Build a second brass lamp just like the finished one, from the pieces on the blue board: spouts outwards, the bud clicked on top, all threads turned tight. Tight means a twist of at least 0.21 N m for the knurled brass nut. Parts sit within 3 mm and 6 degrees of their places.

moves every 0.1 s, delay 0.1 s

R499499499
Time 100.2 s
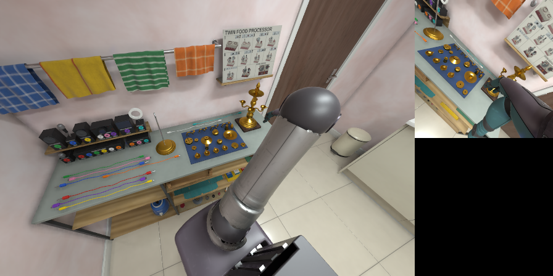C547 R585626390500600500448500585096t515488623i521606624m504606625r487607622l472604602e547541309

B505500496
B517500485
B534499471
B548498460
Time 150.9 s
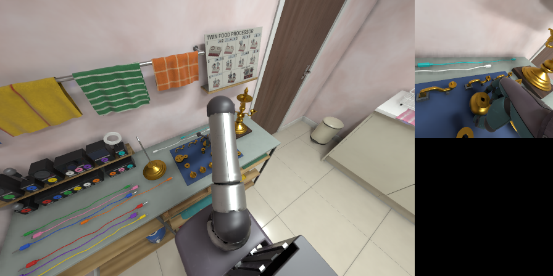C547 R495699420472596506521500598032t515516624i515582625m506543574r490540566l479539559e508571352

Rt501520496m500500497r500500497
Rt501522496i502478496m500500497r500500497l501501497
Ri502478496m500500497r500500497
Rm500500497r500500497l500500498
Rm500500497r500500497l500500498
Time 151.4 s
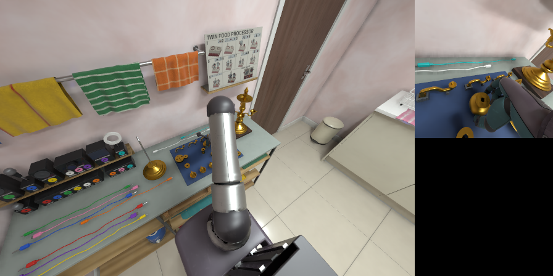C547 R495699420472596506521500598030t515517624i515580625m506544569r490540561l479540555e508571352

hold
Rm500500497r500501497l500501498
R500497499
R500491499
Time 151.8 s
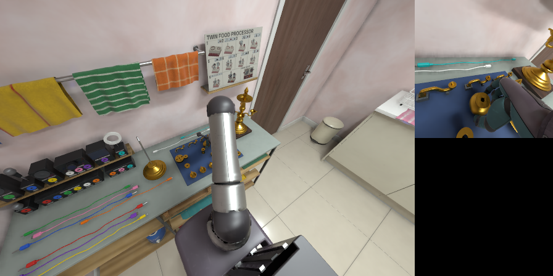C547 R495699420472596506521500598030t515517624i515580625m506544565r491541557l479540553e508571351

R499482498m500501498r499501499l500501499
R496469497500499500500
R488458493500497500500
R476451485500493500500r500502499l500501499
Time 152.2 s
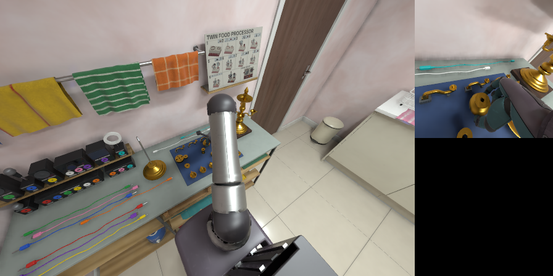C547 R494694419472596506521500598031t514516624i515580625m506545563r490541557l478541552e508568349

R463450478500490500500
R455450473500488500500
R450451471499487500500
R449452470499486500500
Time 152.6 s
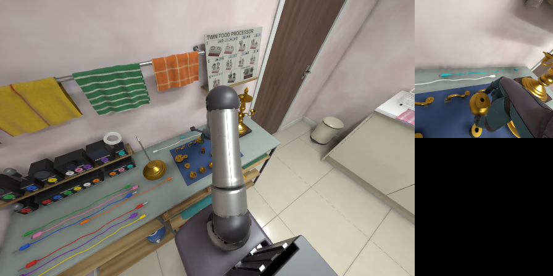C547 R484679413472596503511500599031t514516624i515580625m506545563r490543556l478542551e507556341

R448452469499486501500
R449453469499486501500
R449453469500486500500
R449453469500485500500
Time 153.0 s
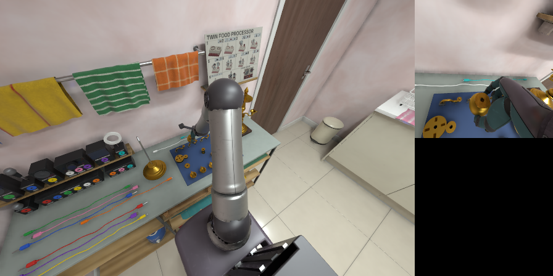C547 R468665404471596498497501600031t514516624i515580625m506545563r490543556l478542551e507546330

R448453469500485500500
R449453469499486500500
R449452469499486500500
R448452469499486500500t503523495
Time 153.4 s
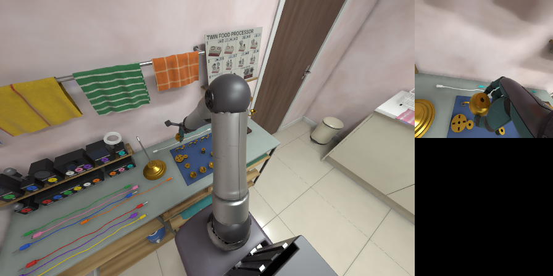C547 R452651395472596494482501598031t514516624i515580625m506545563r490543556l478542551e508540320

R448452469499486500500e509490482
R448453469500486501500
R449452470500486501500
R449453469500485500500
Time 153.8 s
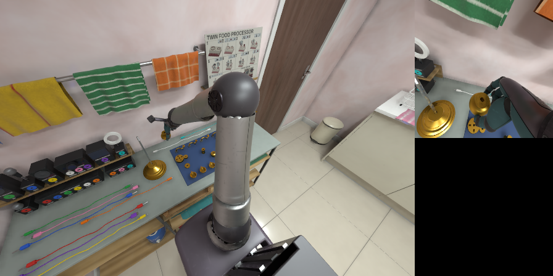C547 R436637385474596489467502595031t515517624i515580625m506545563r490543556l478542551e510536313

R449452469499485500500
R449453469499486500500
R451455470499486500500
R456461473500488500500
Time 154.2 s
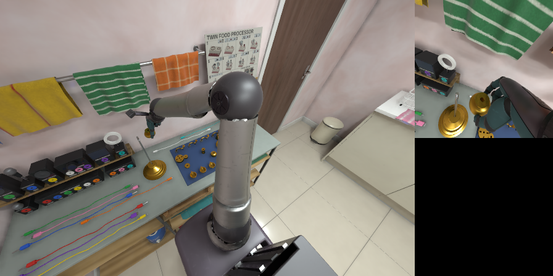C547 R421623376476596485453502588031t515517624i515580625m506545563r490543556l478542551e511535310

R464473478500490501500
R476490485500493501500
R487503492
R495506496
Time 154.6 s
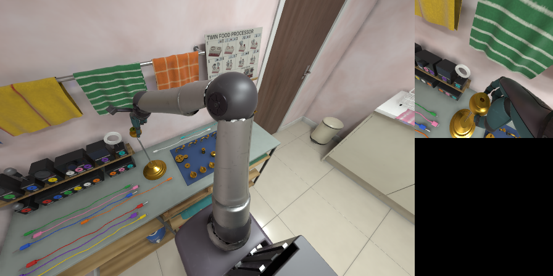C547 R409616369478596482444502583031t515517624i515580625m506545563r490543556l478542551e508535311

hold
R501501499
hold
hold
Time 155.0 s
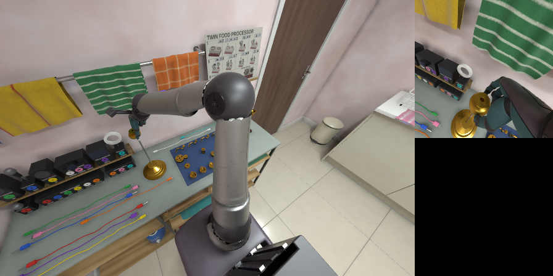C547 R409617369477596482444502583031t515517624i515580625m506545563r490543556l478542551e507535311

hold
hold
hold
R503498500
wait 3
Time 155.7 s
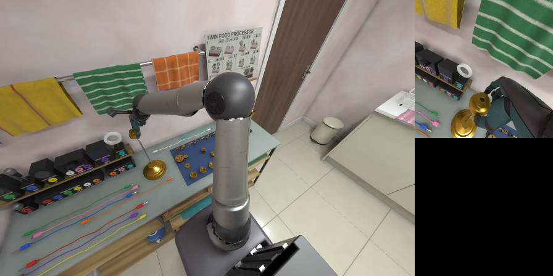C547 R409618369477596482444502583031t515517624i515580625m506545563r490543556l478542551e508535311

hold
R502499500500500501500
R502499500499500502500
R503500500499500503500
R503500501499500504500
R502502500
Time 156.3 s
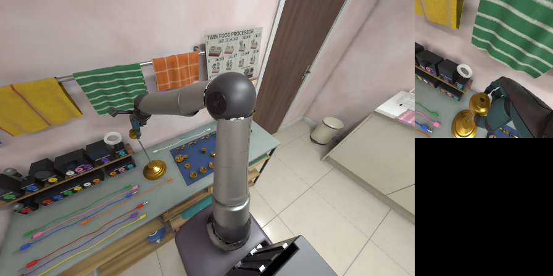C547 R409618369476595481444502583031t515517624i515580625m506545563r490543556l478542551e508535312

R501504500
R502506499
R502506500
R502504499
